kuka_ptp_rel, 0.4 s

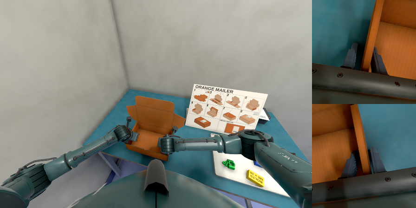R joints 53 23 -98 100 23 -83 105, 419 -81 23, 46 -15 -88, -27 -96 2, 28. L joints 29 33 -59 97 19 -67 40, 481 152 20, 48 -4 -88, -27 -96 -10, 28. Torso joints 454. Base. Head 0 42. Camera 110 0 629, 75 0 -67, 0 -100 0

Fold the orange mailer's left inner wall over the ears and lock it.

R: PTP_REL {A1 -0.03, A2 0.11, A3 -0.06, A4 0.40, A5 -0.21, A6 -0.24, A7 0.22}
L: PTP_REL {A1 -0.11, A2 1.77, A3 1.88, A4 3.04, A5 4.50, A6 0.41, A7 -0.39}
L: GRIP(27.7)
